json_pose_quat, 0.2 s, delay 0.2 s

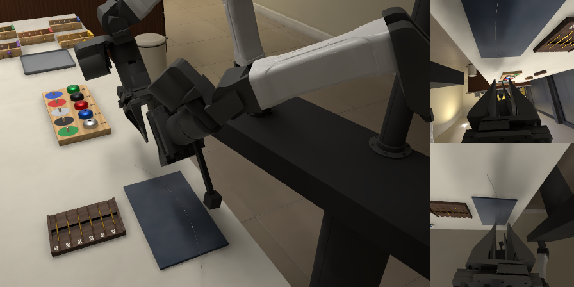R 361 -319 95, 6 63 -77, -98 18 7, 22. L 381 -219 96, -1 -79 -61, 100 -4 4, 26. Camera 702 325 545, -52 -65 -55, -78 63 0
{"right": {"position": [0.361, -0.319, 0.095], "rotation": [0.238, -0.591, 0.732, 0.241], "gripper": 0.022}, "left": {"position": [0.381, -0.219, 0.096], "rotation": [0.318, 0.654, 0.616, -0.303], "gripper": 0.026}}

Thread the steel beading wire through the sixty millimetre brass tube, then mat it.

{"right": {"position": [0.382, -0.318, 0.061], "rotation": [0.256, -0.650, 0.674, 0.239]}, "left": {"position": [0.383, -0.221, 0.089]}}
